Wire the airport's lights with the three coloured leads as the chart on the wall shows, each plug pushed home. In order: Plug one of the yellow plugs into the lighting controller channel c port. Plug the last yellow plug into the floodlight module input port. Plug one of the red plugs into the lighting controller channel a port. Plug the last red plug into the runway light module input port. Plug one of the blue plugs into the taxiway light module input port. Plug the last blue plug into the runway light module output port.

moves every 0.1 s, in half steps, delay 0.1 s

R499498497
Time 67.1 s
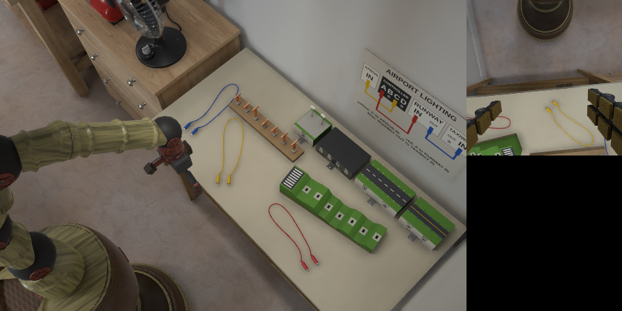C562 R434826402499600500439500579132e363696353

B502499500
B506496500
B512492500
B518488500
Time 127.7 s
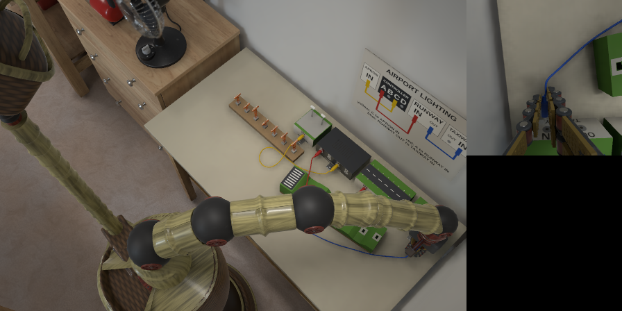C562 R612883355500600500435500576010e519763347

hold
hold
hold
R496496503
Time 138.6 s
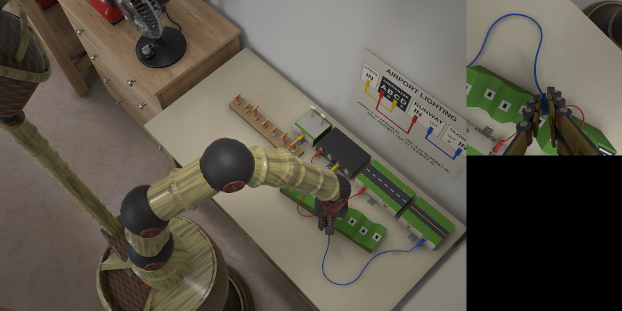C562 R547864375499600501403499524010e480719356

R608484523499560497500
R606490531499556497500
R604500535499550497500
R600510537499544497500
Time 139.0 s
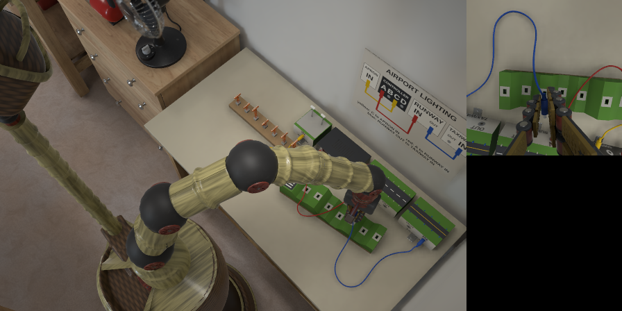C562 R570862380499600500421499561010e492728360

R590528535502532496500
R574546528502518496500
R546560516502508496500
R517566507
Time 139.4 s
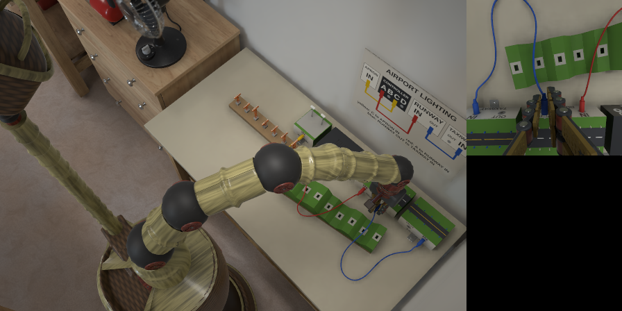C562 R587869387499600500434500575010e504742363

R498560504
R490548502
R493532501
hold
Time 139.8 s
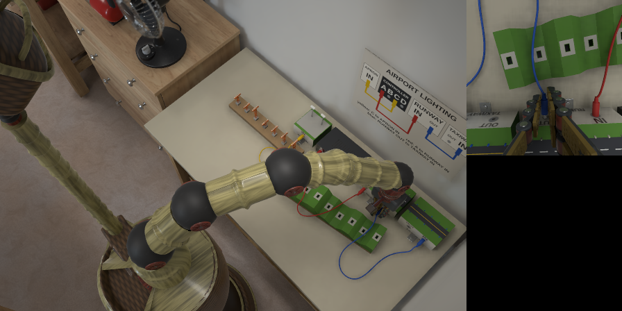C562 R588881388500600500435500576010e507748364

hold
R497496501
hold
hold
hold
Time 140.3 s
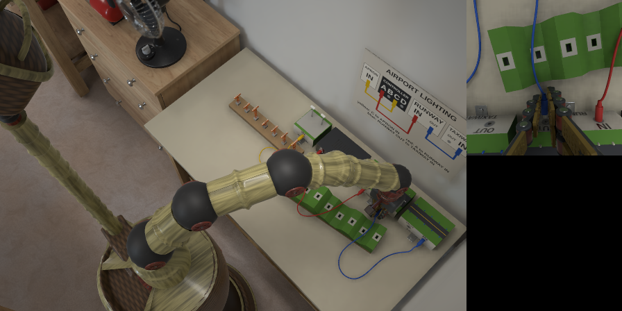C562 R588883388500600500435500576010e507749364

R496496500
hold
R495494502
hold
R497496501
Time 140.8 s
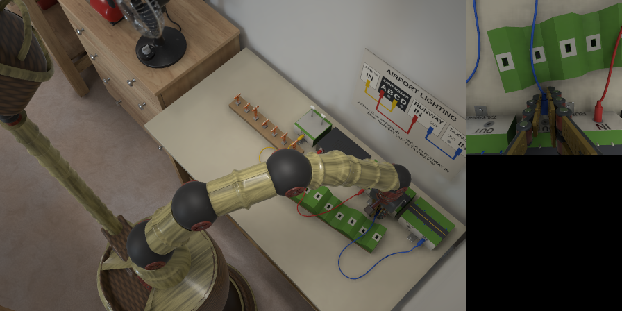C562 R588882388500600500435500576010e507748365

hold
hold
R501496503500498500500
R502498505
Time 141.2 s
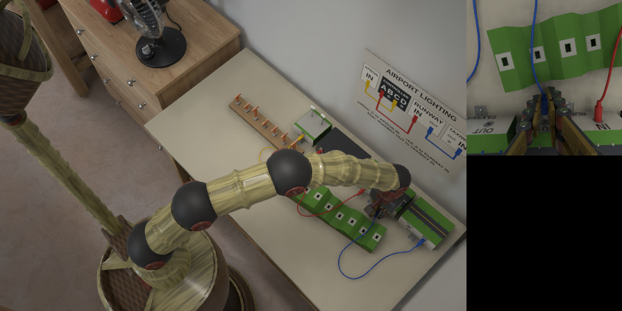C562 R588882388500600500434500575010e507749365

R505498507501498498500
R507498508
R509494509
R509492509
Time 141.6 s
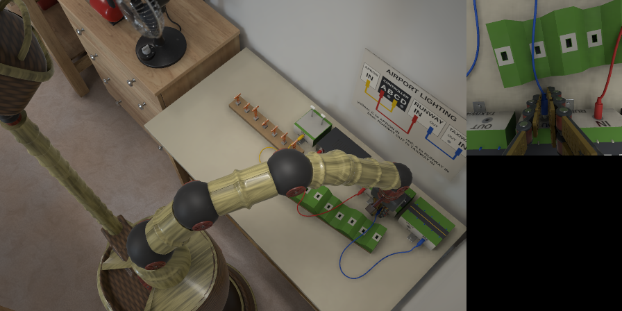C562 R589883389500600500434500575010e508750365

R512490511
R512490511
R514490512
R516490513
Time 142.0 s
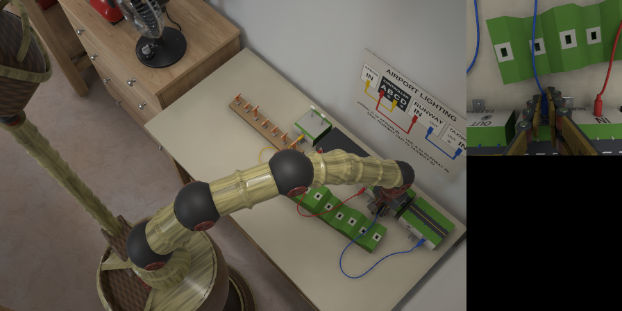C562 R590883390499600500434500575010e509752366

R518490514
R512490511
R512490511
hold
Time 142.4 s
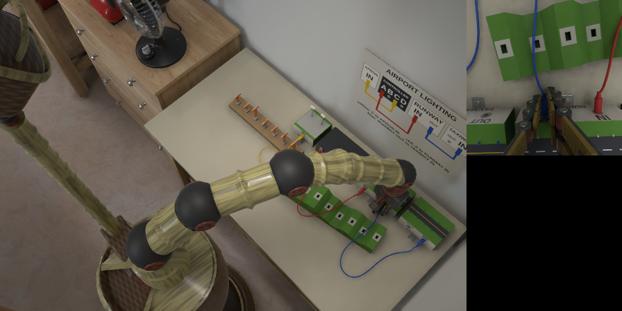C562 R591883391499600499434500575010e509753367

hold
R506494506
R500496500503500495514
R500498500
hold
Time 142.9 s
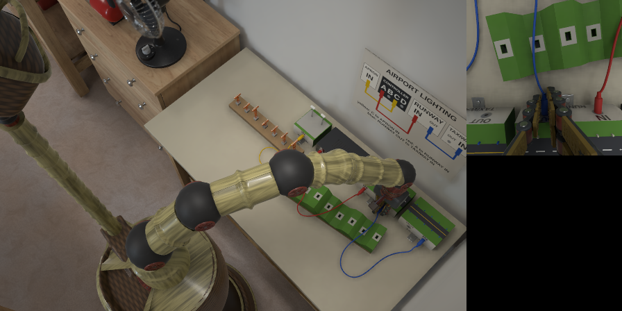C562 R591883391500600500434500575010e509752366

hold
hold
hold
R496492500
